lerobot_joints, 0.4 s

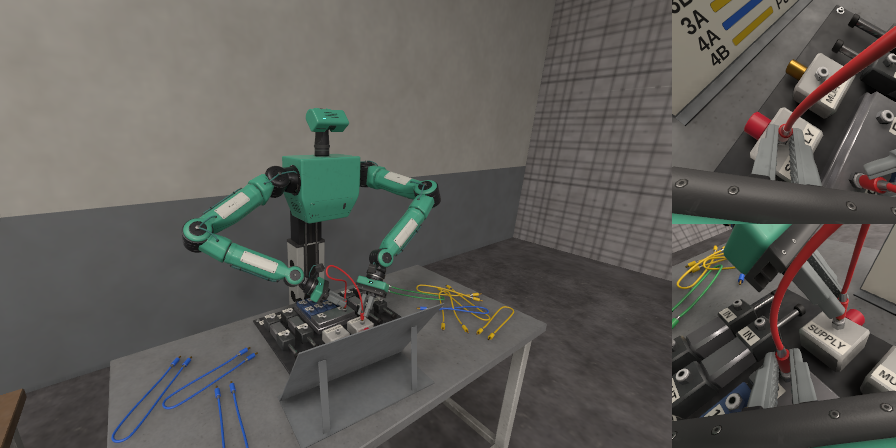R joints 39 65 -82 117 -165 7 -142, 492 -178 86, 52 71 -48, 81 -59 0, 13. L joints 86 5 -122 85 -120 22 -142, 593 -158 88, 26 -57 -78, -91 -41 -1, 13. Torso joints 789. Base. Camera 1347 -788 706, -79 53 -29, 56 83 1
{"right_j1.pos": 39.2, "right_j2.pos": 64.5, "right_j3.pos": -82.0, "right_j4.pos": 116.5, "right_j5.pos": -164.9, "right_j6.pos": 6.7, "right_j7.pos": -141.6, "right_grip.pos": 12, "left_j1.pos": 85.9, "left_j2.pos": 5.1, "left_j3.pos": -121.8, "left_j4.pos": 84.9, "left_j5.pos": -119.8, "left_j6.pos": 21.8, "left_j7.pos": -142.0, "left_grip.pos": 11, "t1.pos": 789.1, "forward.pos": 0.0, "left.pos": 0.0, "turn_left.pos": 0.0}

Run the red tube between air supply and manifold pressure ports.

{"right_j1.pos": 38.0, "right_j2.pos": 63.5, "right_j3.pos": -81.4, "right_j4.pos": 114.9, "right_j5.pos": -165.0, "right_j6.pos": 5.8, "right_j7.pos": -142.3, "right_grip.pos": 0, "left_j1.pos": 84.8, "left_j2.pos": 4.6, "left_j3.pos": -122.3, "left_j4.pos": 83.3, "left_j5.pos": -119.6, "left_j6.pos": 20.8, "left_j7.pos": -142.6, "left_grip.pos": 0, "t1.pos": 788.8, "forward.pos": 0.0, "left.pos": 0.2, "turn_left.pos": 0.0}
